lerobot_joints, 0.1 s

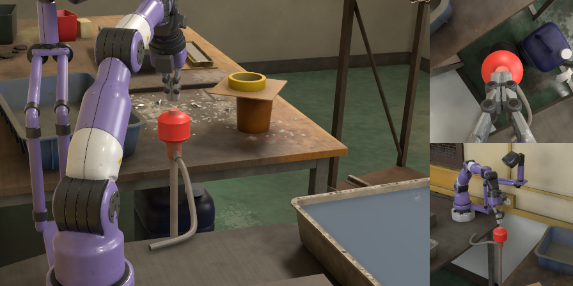R joints -61 37 52 0 69 0, 235 424 211, 18 32 -93, 88 -48 0, 0. Camera -96 -779 606, 31 88 -37, 95 -32 2
{"j1.pos": -61.0, "j2.pos": 37.0, "j3.pos": 52.3, "j4.pos": 0.0, "j5.pos": 68.9, "j6.pos": -0.3, "grip.pos": 0}

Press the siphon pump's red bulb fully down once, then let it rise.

{"j1.pos": -61.1, "j2.pos": 36.9, "j3.pos": 56.0, "j4.pos": 0.0, "j5.pos": 65.2, "j6.pos": -0.2, "grip.pos": 0}
